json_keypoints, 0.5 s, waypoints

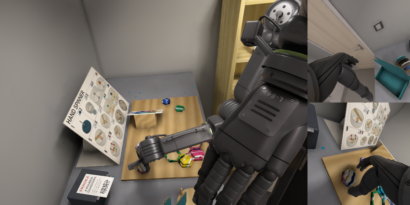R 503 -400 50, -1 1 -100, -18 -98 0, 56, tips 12 5 105, 20 74 105, 5 74 105, -8 34 56, -18 33 50. L 568 6 519, 0 0 -100, -100 0 0, 81, tips 13 10 103, 18 -89 104, 3 -90 105, -11 -90 102, -24 -88 86. Base. Camera 708 84 749, -40 -68 -61, -82 57 -10
{"right": {"points": [503.6, -400.7, 169.7, 509.9, -362.5, 49.9, 495.9, -437.5, 49.5], "thumb": [12.5, 4.9, 104.5], "index": [19.7, 73.7, 105.2], "middle": [5.0, 73.7, 105.0], "ring": [-8.1, 33.8, 55.7], "little": [-17.7, 32.7, 49.9]}, "left": {"points": [568.3, 5.7, 639.1, 517.8, 5.7, 519.2, 618.4, 5.8, 519.1], "thumb": [12.7, 10.3, 103.3], "index": [17.7, -89.0, 104.3], "middle": [3.3, -89.5, 105.2], "ring": [-10.5, -90.1, 102.1], "little": [-23.7, -87.9, 85.7]}, "base": [0.0, 0.0, 0.000]}

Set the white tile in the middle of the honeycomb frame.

{"right": {"points": [508.7, -406.1, 143.7, 516.9, -368.0, 23.9, 500.7, -442.8, 23.5], "thumb": [12.6, 4.9, 104.5], "index": [19.7, 74.2, 105.2], "middle": [4.9, 74.3, 105.0], "ring": [-8.1, 33.9, 55.7], "little": [-17.9, 33.2, 49.8]}, "left": {"points": [567.6, 5.6, 639.5, 517.0, 5.6, 519.6, 617.6, 5.7, 519.3]}, "base": [0.0, 0.1, 0.000]}
